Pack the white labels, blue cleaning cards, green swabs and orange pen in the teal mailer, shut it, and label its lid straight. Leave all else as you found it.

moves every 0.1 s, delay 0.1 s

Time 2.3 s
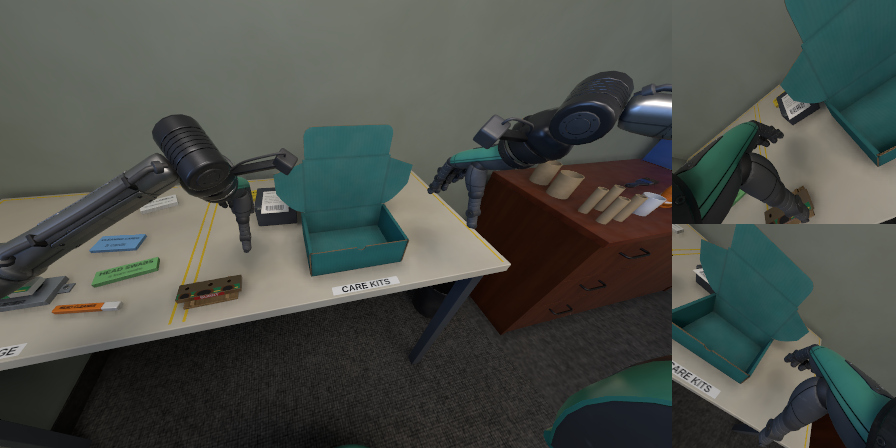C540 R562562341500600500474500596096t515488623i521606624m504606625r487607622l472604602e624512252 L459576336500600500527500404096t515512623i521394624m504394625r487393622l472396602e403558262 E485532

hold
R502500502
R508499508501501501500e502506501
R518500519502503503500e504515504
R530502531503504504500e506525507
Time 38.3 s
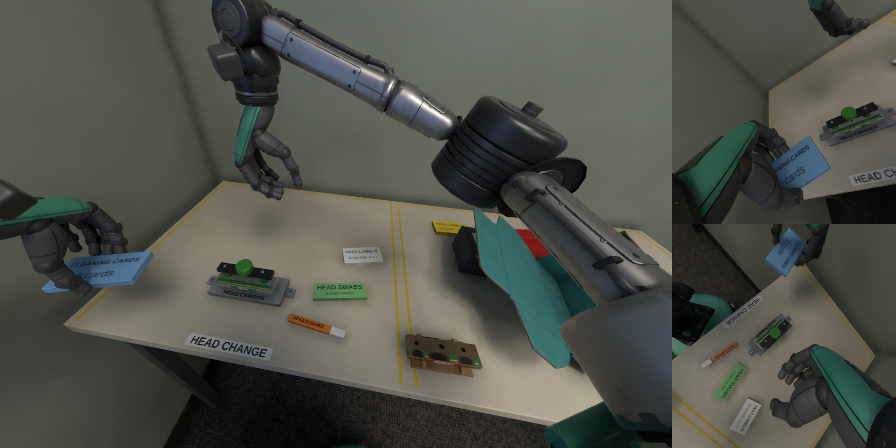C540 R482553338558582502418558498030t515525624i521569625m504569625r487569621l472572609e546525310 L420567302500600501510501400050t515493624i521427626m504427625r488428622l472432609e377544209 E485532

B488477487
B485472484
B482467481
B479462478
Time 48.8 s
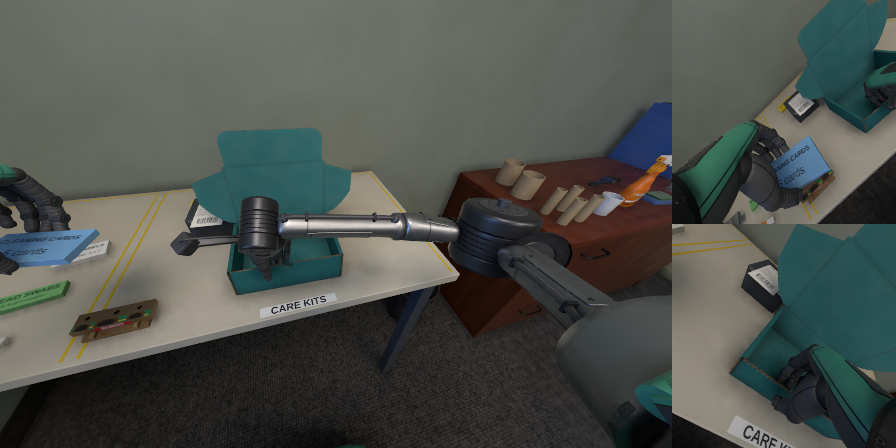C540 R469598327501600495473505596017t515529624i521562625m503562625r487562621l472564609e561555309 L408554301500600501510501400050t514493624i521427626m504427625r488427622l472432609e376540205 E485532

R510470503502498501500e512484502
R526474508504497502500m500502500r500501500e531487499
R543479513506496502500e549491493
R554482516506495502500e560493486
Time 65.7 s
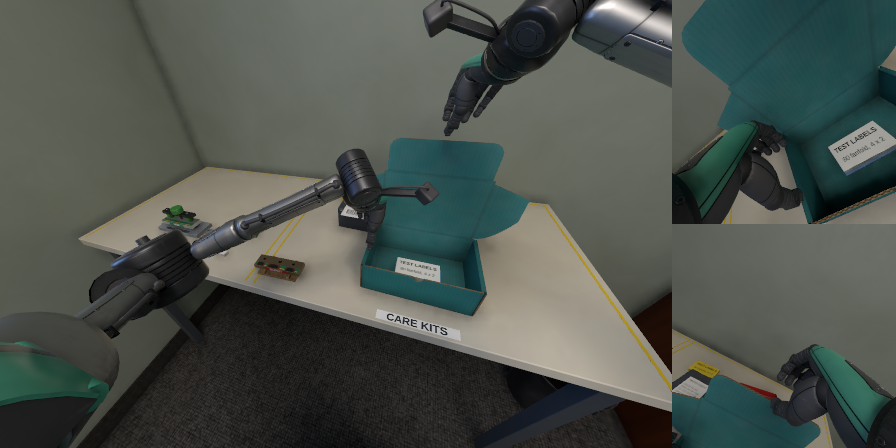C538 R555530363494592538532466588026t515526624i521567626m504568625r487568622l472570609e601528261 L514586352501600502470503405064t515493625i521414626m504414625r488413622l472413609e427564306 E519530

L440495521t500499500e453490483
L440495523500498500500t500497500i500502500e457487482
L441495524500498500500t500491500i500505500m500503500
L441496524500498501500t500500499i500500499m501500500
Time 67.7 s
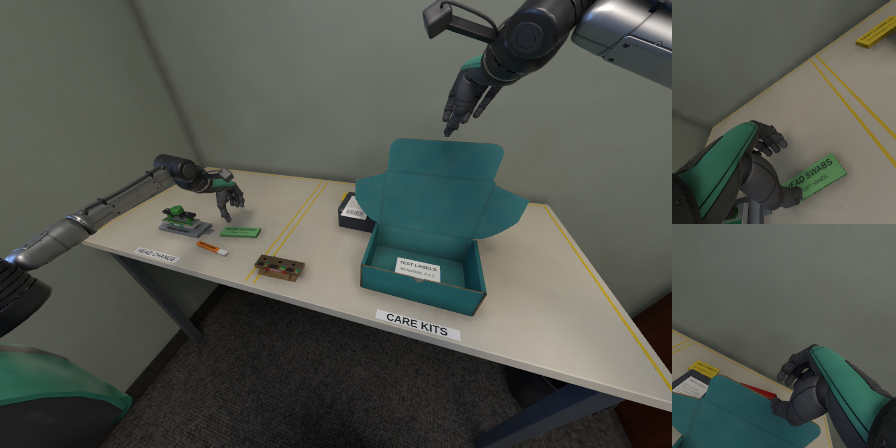C538 R555530363494592538532466588026t515526624i521567626m504568625r487568622l472570609e601528261 L417597393500600503488503401061t515491624i521415625m504415625r488414622l472413609e393553286 E519530

hold
hold
L500509496
L501519493500500499500
L501525493
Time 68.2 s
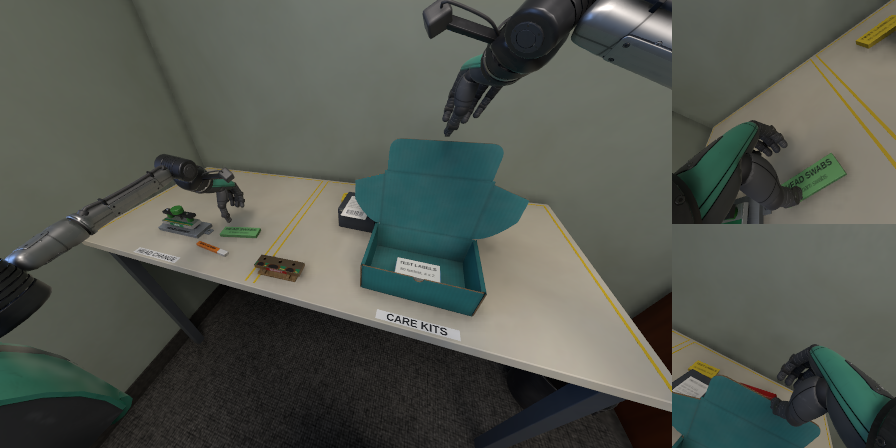C538 R555530363494592538532466588026t515526624i521567626m504568625r487568622l472570609e601528261 L417598393500600503488503401061t515491624i521415625m504415625r488414622l472413609e393553286 E519530

L500523495500499499500
L500521497
L501519498t500497500i500503500m500503500r500502500l500502500
L501518499t500495500i500505500m500505500r500505500l500504500
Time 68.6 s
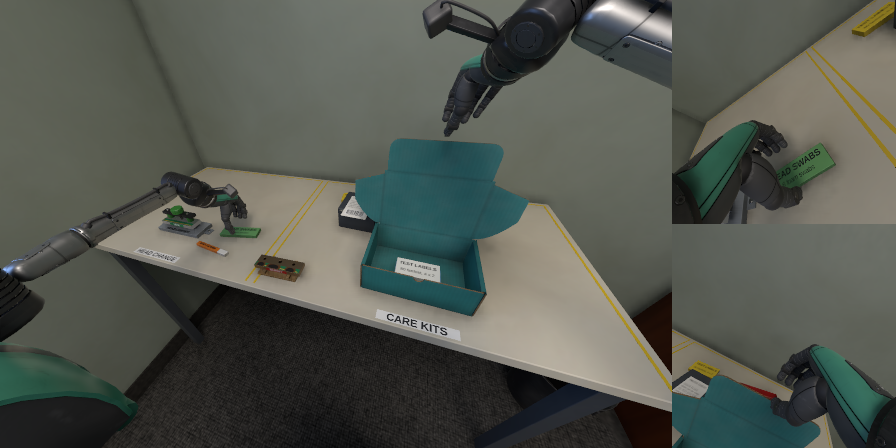C538 R555530363494592538532466588026t515526624i521567626m504568625r487568622l472570609e601528261 L417607391501600503489503401061t515491624i521415625m504415625r488414622l472413609e392555284 E519530

L500516500i500505500m500505500
L500513500t500495500i500505500m500505500r500505500l500503500
L500509500t500496500i500505500m500505500r500505500l500503500
Lt500496500i500505500m500505500r500505500l500504500
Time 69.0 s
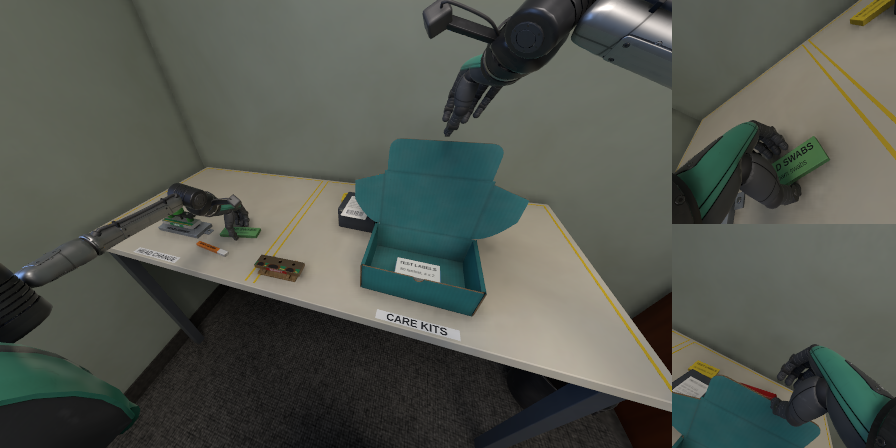C538 R555530363494592538532466588026t515526624i521567626m504568625r487568622l472570609e601528261 L417614391501600503489503401051t515487624i521421625m504421625r488419622l472417610e393557284 E519530

L500505500t500496500i500505500m500505500r500505500
Lt500496500i500505500m500505500r500505500l500503500
Lt500495500i500505500m500505500r500506500l500503500
L500505500i500505500m500505500r500506500l500504500
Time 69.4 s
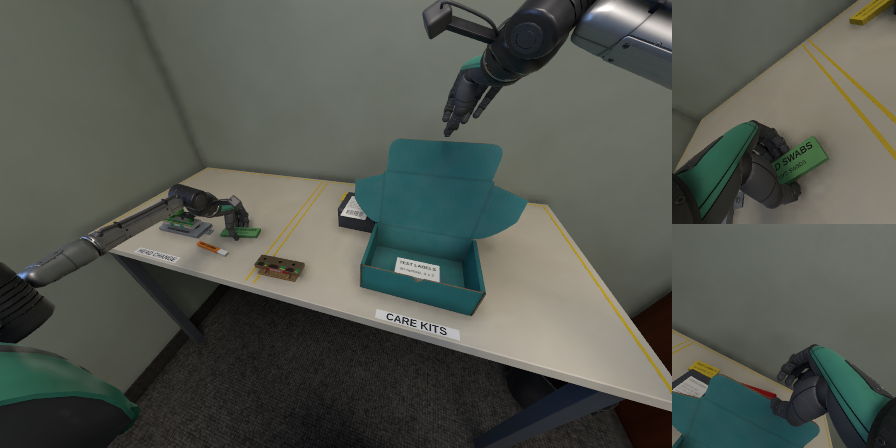C538 R555530363494592538532466588026t515526624i521567626m504568625r487568622l472570609e600528262 L417614391501600503489503401044t515486624i521427625m504427625r488425622l472421610e393557285 E519530

Li500505500m500505500r500506500
Lt500494500i500505500m500505500r500506500l500504500
Lt501494500i500505500m500505500r500506500l500504500
Lt501498500i500501500m500503500r500506500l500504500
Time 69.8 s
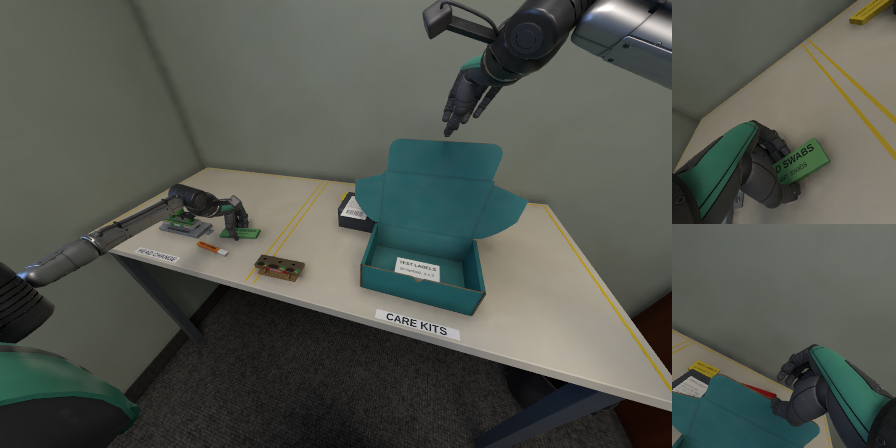C538 R555530363494592538532466588026t515526624i521567626m504568625r487568622l472570609e600528262 L417614391501600502489503401038t514486625i521433626m504433626r488433622l472426610e393557285 E519530

Lt501492499i500502499m500501499r500502499l500508500
Lt501487498i500505498m500501498r500502499l500509500
Lt501482497i500507498m500502498r500503499
L501503500r500502499
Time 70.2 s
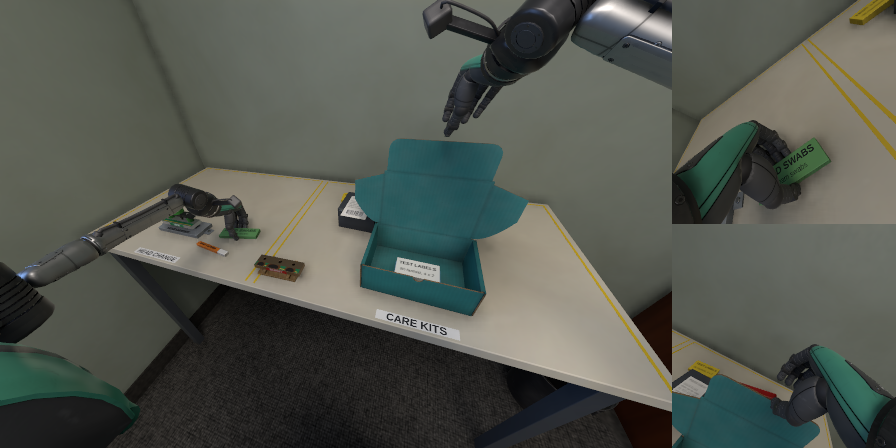C538 R555530363494592538532466588026t515526624i521567626m504568625r487568622l472570609e600528262 L417614391501600502489503401037t515486624i521434625m504434625r488435622l472433610e393557285 E519530

L506493499500501500500t501482498m500503500
L515481496500502500500
L533473490501503500500i499508498m500504499
L550474483501504500500t500484498
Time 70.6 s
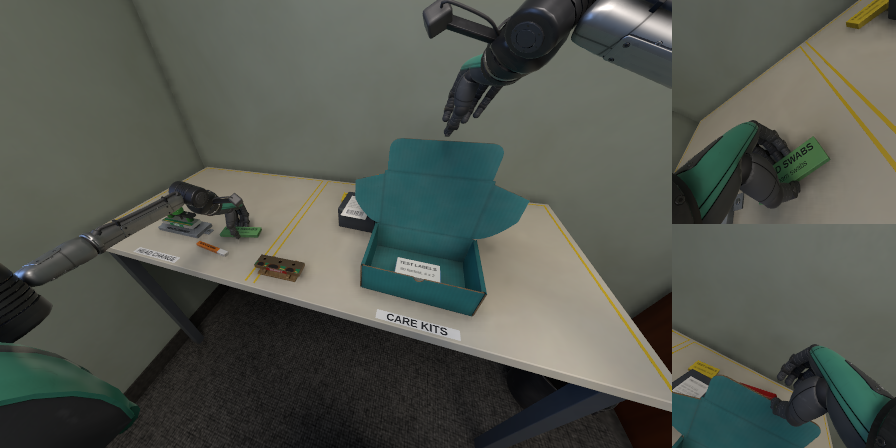C538 R555530363494592538532466588026t515526624i521567626m504568625r487568622l472570609e601528261 L420611390501600502487502401035t515483624i521433625m504434625r487435622l472437610e392556284 E519530

L559478479500504500500
L561480479500503500500
L561482479500502500500e509503510
L561482478500502500500
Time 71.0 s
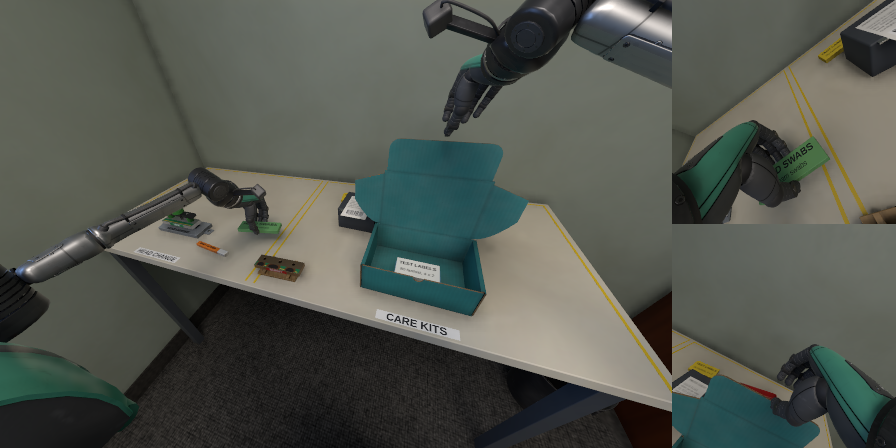C538 R555530363494592538532466588026t515526624i521567626m504568625r487568622l472570609e601528261 L445601382501600503482503402035t515483625i520433625m504434625r487435622l472437610e394556286 E519530

L561481477500503500500t499484497
L561481476
L560481476499502500500
L560482476499502500500
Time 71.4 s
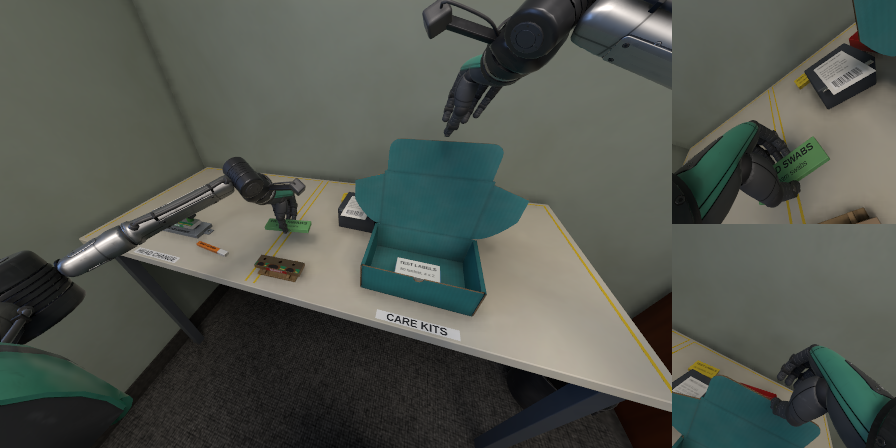C538 R555530363494592538532466588026t515526624i521567626m504568625r487568622l472570609e601528261 L467595374501600503480503402035t515483625i520433625m504434625r487435622l472437610e399559291 E519530

L560483476500503500500e533508523
L561484475e536506523
L561486474500502500500
L562489475500503500500t498485497
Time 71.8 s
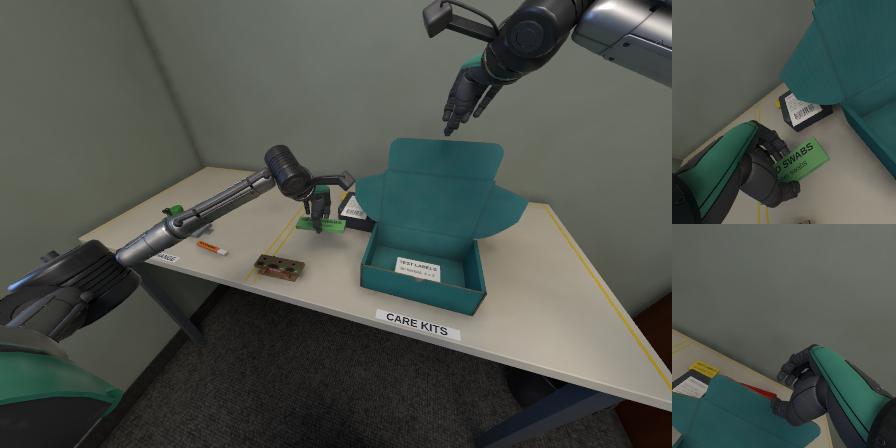C538 R555530363494592538532466588026t515526624i521567626m504568625r487568622l472570609e601528261 L491588364501600503477503403035t515483625i520433625m504434625r487435622l472437610e412562300 E519530

L562494475500503500500
L562497475500503500500
L562503476500503500500e550503511
L561510477500503499500e549503507
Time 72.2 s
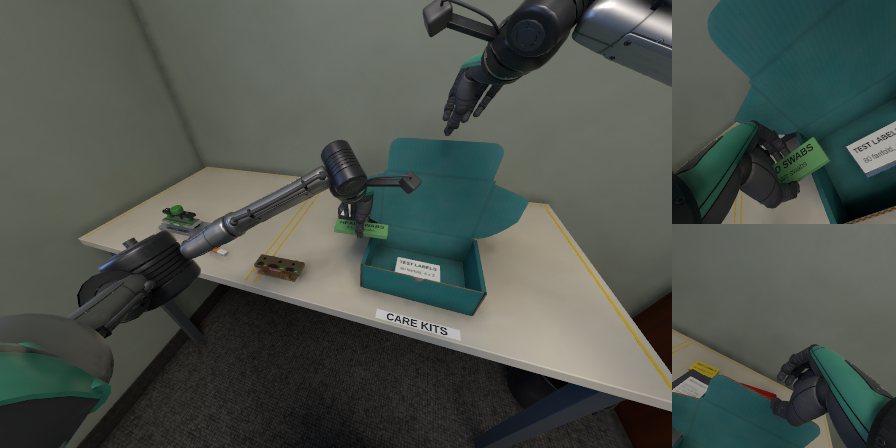C538 R555530363494592538532466588026t515526624i521567626m504568625r487568622l472570609e600528261 L520585352501600503473503404035t514484624i520434625m504434625r487434622l472437610e437565308 E519530

L558520478500504499500e546506501
L553528480500504499500e541510496
L539535486500504500500e528512494
L525538491500503500500e515514493
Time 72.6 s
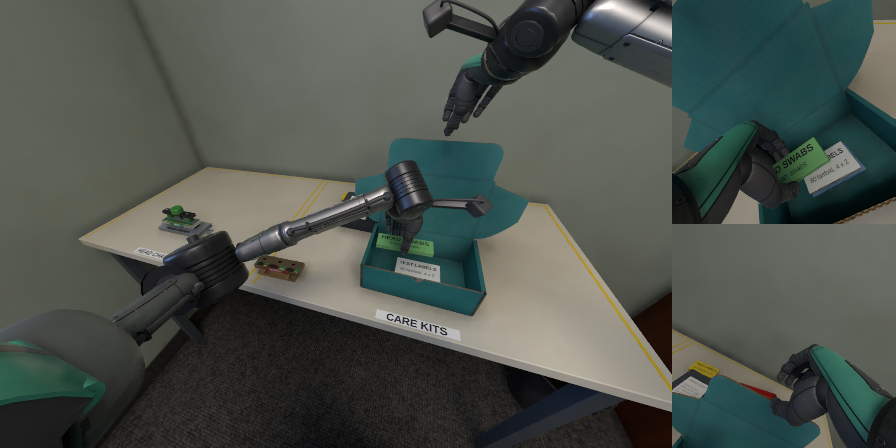C538 R555530363494592538532466588026t515526624i521567626m504568625r487568622l472570609e600528261 L540592345501600502469503405035t514484624i520434625m504434625r487434622l472437610e451567308 E519530

L511533496500502499500e504512494
L503524499t499488498i500506498m500503499r500502500
L499514500t500496500i500502500m500501500r500501500
Lt500501500i500499500m500499500r500499500l500499500
